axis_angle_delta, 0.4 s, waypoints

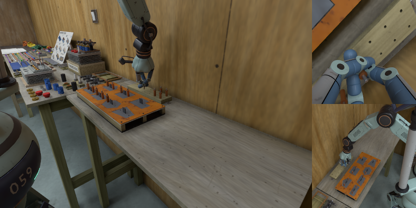R 297 509 20, -8 31 -95, 54 81 22, 18, tips 0 10 140, -19 7 137, 2 -22 136. Base. Camera 343 -292 289, 2 91 -42, 100 -3 -2

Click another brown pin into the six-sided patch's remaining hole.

position: 0.0 0.3 -0.5; rotation: 0.82 -0.57 0.00 5.6; gripper: 2.1; thumb: 0.0 1.5 -1.2; index: -1.2 -2.4 -2.1; middle: 2.8 0.4 -2.1
